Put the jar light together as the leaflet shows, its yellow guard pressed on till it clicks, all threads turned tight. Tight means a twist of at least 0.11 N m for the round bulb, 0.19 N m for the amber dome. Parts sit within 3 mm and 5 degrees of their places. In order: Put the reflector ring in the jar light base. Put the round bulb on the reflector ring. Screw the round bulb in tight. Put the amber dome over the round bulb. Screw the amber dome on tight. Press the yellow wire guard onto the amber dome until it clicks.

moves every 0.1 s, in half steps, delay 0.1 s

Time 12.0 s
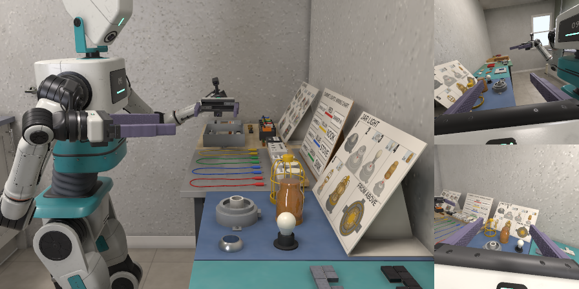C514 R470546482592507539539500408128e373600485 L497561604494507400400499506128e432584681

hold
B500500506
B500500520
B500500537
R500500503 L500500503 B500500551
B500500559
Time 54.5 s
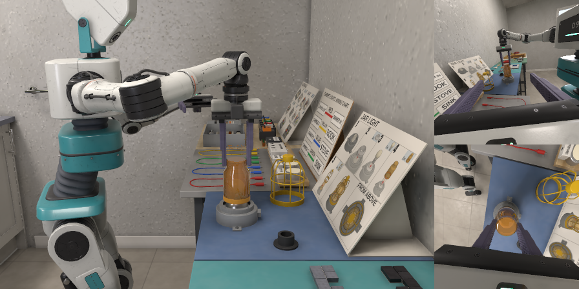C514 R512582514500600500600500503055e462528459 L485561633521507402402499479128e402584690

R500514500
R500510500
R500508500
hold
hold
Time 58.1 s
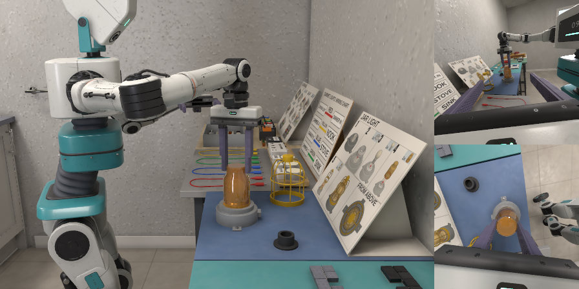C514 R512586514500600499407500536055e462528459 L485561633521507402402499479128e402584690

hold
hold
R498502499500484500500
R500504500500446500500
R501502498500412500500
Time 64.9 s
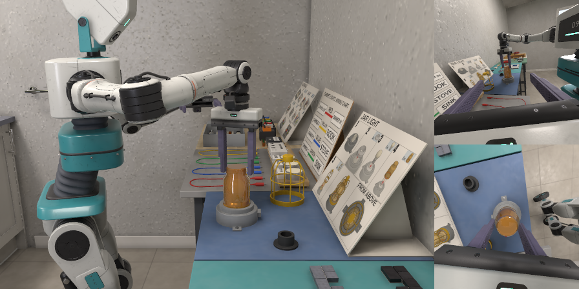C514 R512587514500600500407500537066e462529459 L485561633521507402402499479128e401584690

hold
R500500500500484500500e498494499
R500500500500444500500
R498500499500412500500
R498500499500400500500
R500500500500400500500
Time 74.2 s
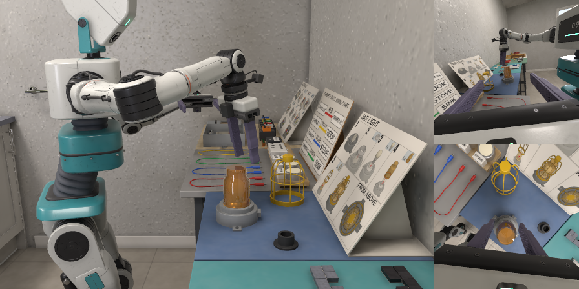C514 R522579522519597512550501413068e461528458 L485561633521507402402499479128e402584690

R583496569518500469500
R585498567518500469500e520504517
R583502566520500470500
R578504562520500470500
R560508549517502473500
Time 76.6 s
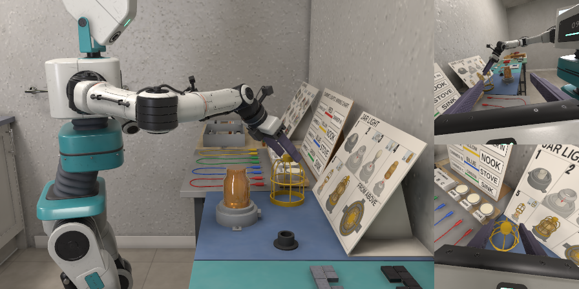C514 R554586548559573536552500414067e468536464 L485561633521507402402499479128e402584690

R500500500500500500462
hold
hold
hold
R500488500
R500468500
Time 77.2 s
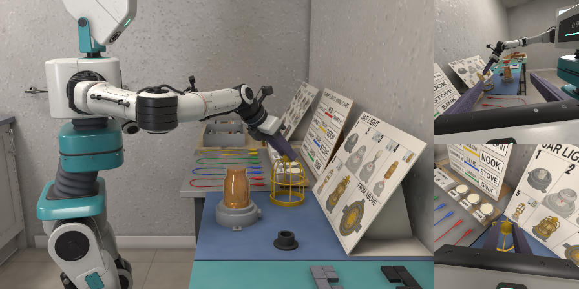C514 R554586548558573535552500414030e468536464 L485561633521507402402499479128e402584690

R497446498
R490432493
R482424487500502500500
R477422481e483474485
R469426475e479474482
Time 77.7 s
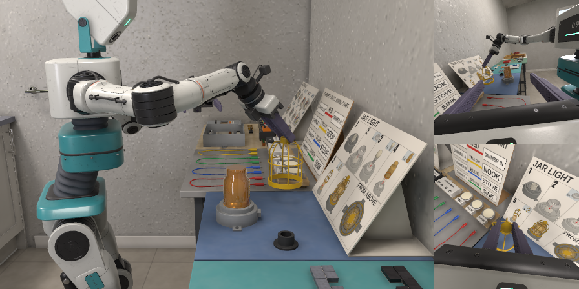C514 R551569546559573535551500414030e467532463 L485561633521507402402499479128e402584690

R463432470500502500500e472478477
R456438462
R449442458
R443446453500502500500
R435452447
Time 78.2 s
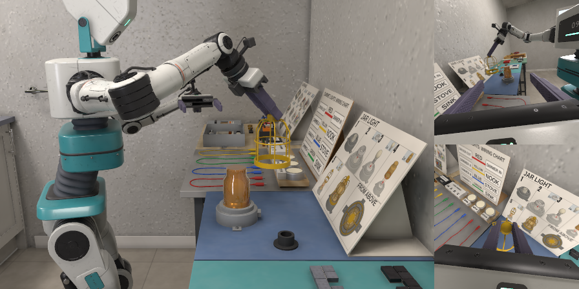C514 R539551536559573534550500413030e458527456 L485561633521507402402499479128e402584690

R428458442
R426466438500502500500
R429478441
R436492448
R451506459499502502500
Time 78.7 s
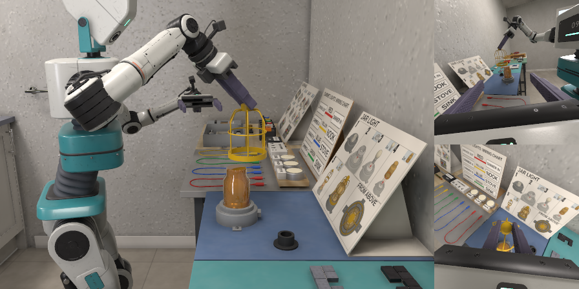C514 R519542520560573533548500412030e440529447 L485561633521507402402499479128e402584690

R471518476
R487518488
hold
hold
hold
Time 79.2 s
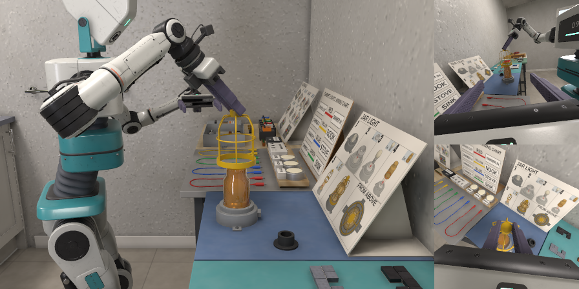C514 R514545515560573532547500412030e430532443 L485561633521507402402499479128e402584690

R502520501
R503542502500500503500
R508562503499500504500
R509576504496500505500
R508582506496500505500
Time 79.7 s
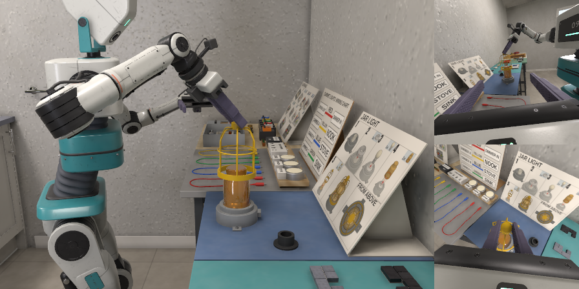C514 R515556516558575532547500412030e428532443 L485561633521507402402499479128e402584690

R506578505498500506500
R505560504
R504538501499500502500
R500518500
R500504500499500502500
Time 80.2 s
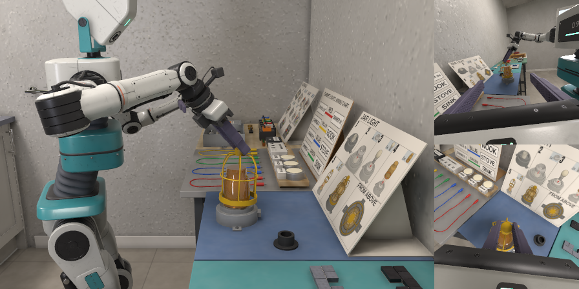C514 R517573517556577531547501412030e427532443 L485561633521507402402499479128e402584690

hold
hold
hold
R500502500
R500506500
R498506499
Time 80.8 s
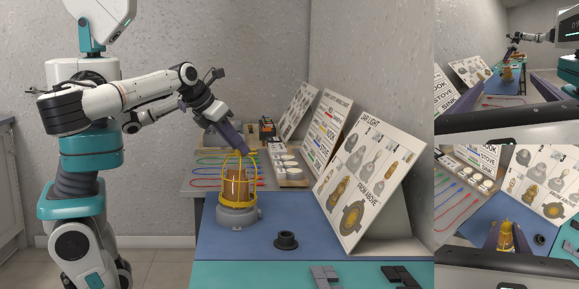C514 R517573517555578530547500412030e427532443 L485561633521507402402499479128e402584690

R498504499
R497504498
hold
R497500498
R494502498e494508498
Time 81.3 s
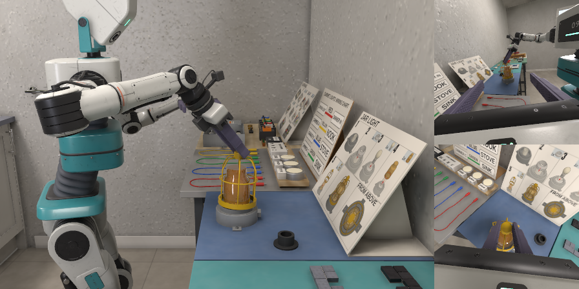C514 R516574516555578530547500412030e427532443 L485561633521507402402499479128e402584690

R494504498500500497500
R497504498
R497504498501500498500
R496504499502500497500
R496504499504500495500
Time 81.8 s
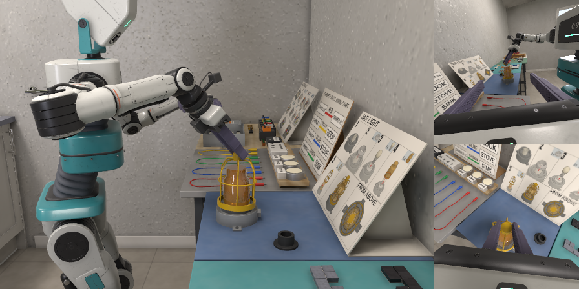C514 R515575516557577530547500412030e424533442 L485561633521507402402499479128e402585690

R497504498504500495500
R497502498
hold
hold
hold
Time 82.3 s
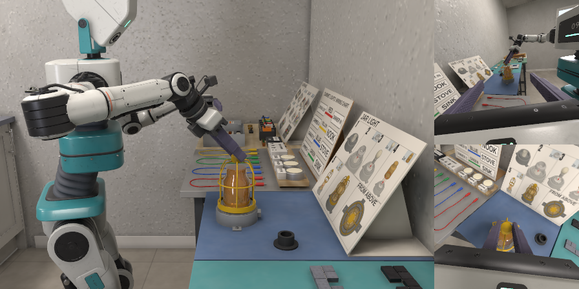C514 R514576515559574532547500412030e420533442 L485561633521507402402499479128e402585690

R498502499501500498500
R497504498501500496500
R497510498501500496500
R498516499
R500524500
R500530500
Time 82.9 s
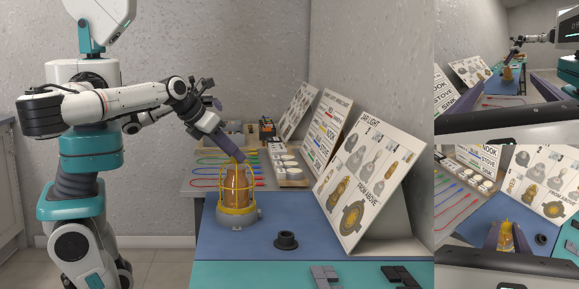C514 R514577515561572533547500412030e418533442 L485561633521507402402499479128e402584690

R498538499
R498542499
R498546496
R500548500
hold
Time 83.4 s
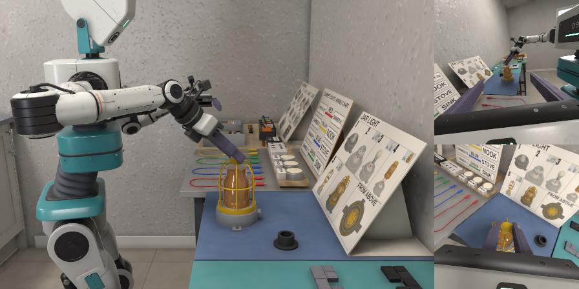C514 R514577515564569533547499412030e416532442 L484561633521507402402499479128e402584690

hold
R500536500
R500526500
R500516500
R500506500
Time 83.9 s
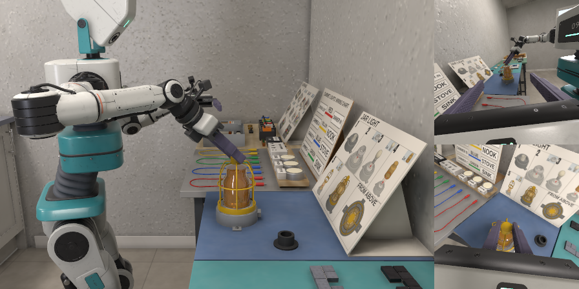C514 R514577515563570533547499412030e416533442 L485561633521507402402499479128e402585690

R500500500
R500496500
hold
R500494500
hold
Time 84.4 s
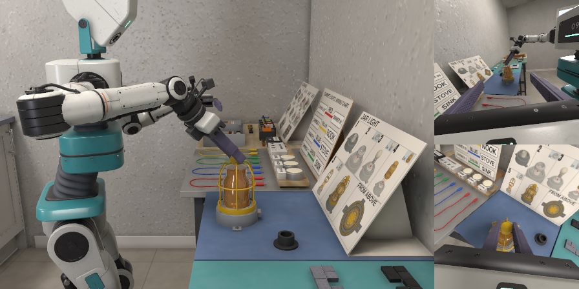C514 R514578515561573532547499412030e418533442 L485561633521507402402499479128e402585690

hold
R500498500500500500500
hold
hold
hold
R500500500
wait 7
R500500500500500500540
R500500500500500500540
R500500500500500500540
R500500500500500500540
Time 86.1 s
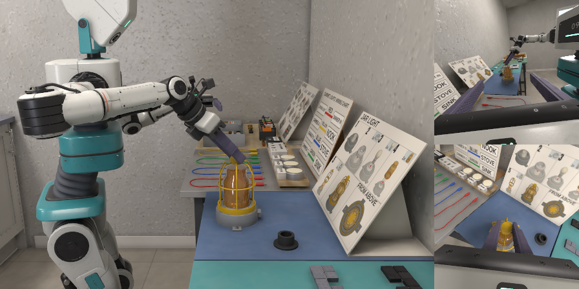C514 R514578515561573532547499412032e418532442 L485561633521507402402499479128e402585690

R500502500500500500521
hold
hold
hold
R498498499
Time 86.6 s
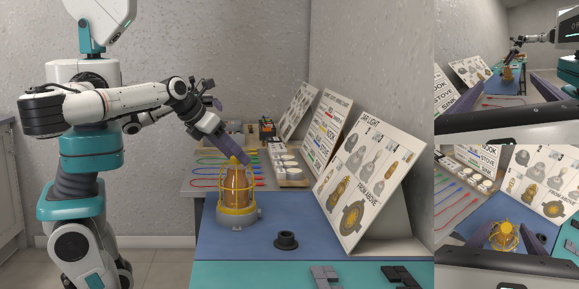C514 R514578515561573532547499412075e418532442 L485561633521507402402499479128e402585690

R494480498
R489458495
R473442485
R458432476
R449428472
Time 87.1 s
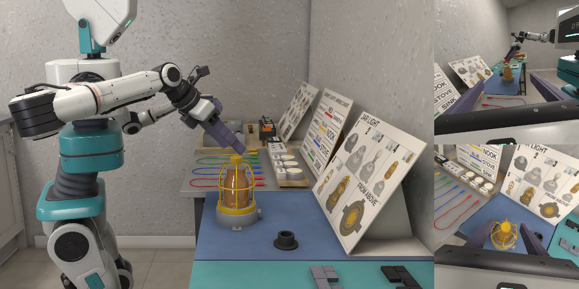C514 R509568513561573532547499412075e415533442 L485561633521507402402499479128e402585690

R446434473
R458450479e467518501
R473466485
R488482493
hold
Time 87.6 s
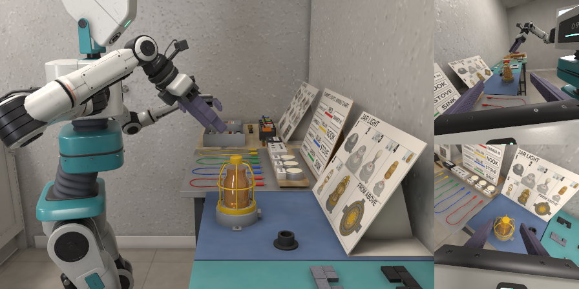C514 R498553507561573532547499412075e405536442 L485561633521507402402499479128e402585690

hold
hold
hold
hold
hold
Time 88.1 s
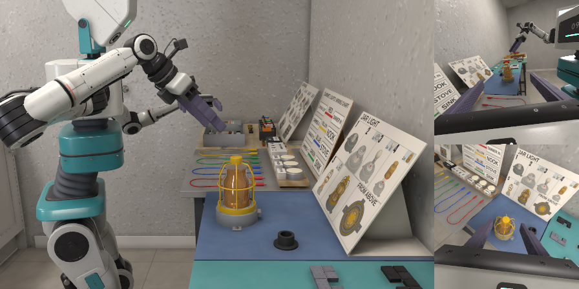C514 R498553507561573532547499412075e405536442 L485561633521507402402499479128e402585690

hold
hold
hold
hold
hold
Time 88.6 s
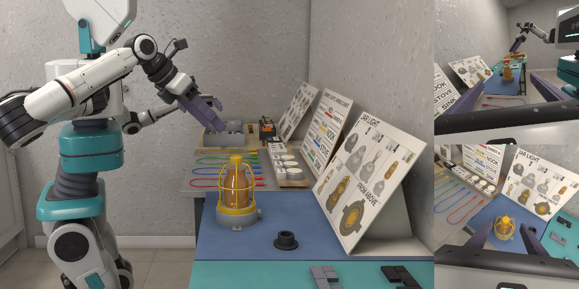C514 R498553507561573532547499412075e405536442 L485561633521507402402499479128e402585690

done
